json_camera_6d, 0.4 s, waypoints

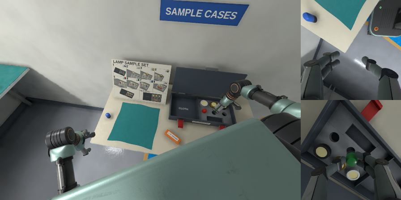R 464 59 810, 0 54 84, -81 50 -32, 21, tips 0 -20 145, 12 17 146, -12 20 147. L -346 238 658, -5 41 91, 34 86 -37, 53, tips 0 36 146, 12 -35 146, -12 -35 146. Base. Head -20 57. Camera 808, 0 -54 -84
{"right": {"position": [0.464, 0.059, 0.810], "rotation": [0.590, 0.681, -0.434, -0.807, 0.497, -0.319], "gripper": 0.021, "thumb": [0.000, -0.020, 0.145], "index": [0.012, 0.017, 0.146], "middle": [-0.012, 0.020, 0.147]}, "left": {"position": [-0.346, 0.238, 0.658], "rotation": [0.939, -0.288, 0.187, 0.339, 0.864, -0.373], "gripper": 0.053, "thumb": [0.000, 0.036, 0.146], "index": [0.012, -0.035, 0.146], "middle": [-0.012, -0.035, 0.146]}, "base": [0.000, 0.000, 0.000], "head": [-0.350, 0.999]}

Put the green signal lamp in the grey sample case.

{"right": {"position": [0.466, 0.068, 0.823], "rotation": [0.590, 0.678, -0.438, -0.807, 0.499, -0.315], "gripper": 0.006, "thumb": [0.000, -0.011, 0.142], "index": [0.012, 0.012, 0.144], "middle": [-0.012, 0.010, 0.144]}, "left": {"position": [-0.347, 0.239, 0.658], "rotation": [0.939, -0.289, 0.186, 0.340, 0.863, -0.373], "gripper": 0.054, "thumb": [0.000, 0.036, 0.146], "index": [0.012, -0.035, 0.147], "middle": [-0.012, -0.035, 0.147]}, "base": [0.000, 0.000, 0.000], "head": [-0.350, 0.999]}
